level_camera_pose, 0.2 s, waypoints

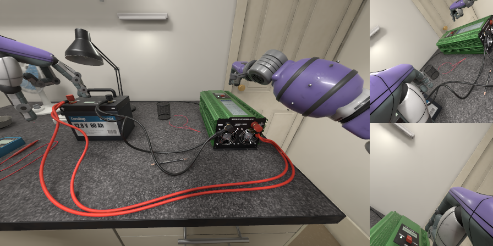R 210 107 579, -1 75 66, -1 -66 75, 0, tips 21 44 80, 17 47 124, 6 44 74, -10 40 66. L -272 86 255, 0 98 20, -42 18 -89, 85, tips 15 3 125, 24 -97 126, 6 -96 126, -10 -40 66. Base. Head 0 29. Camera 349, 0 48 88, 100 0 0
R552527395499575566499434575000t500500500i500500500m500500500r500500500 L432522314500598520458518411085t500500500i500500500m500500500r500500500 B500500500 E500500

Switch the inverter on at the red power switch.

R553523388499575566499434575000i500499500m500500501 L432522314500598520458518411096t500508498i500492498m500491499r500500499
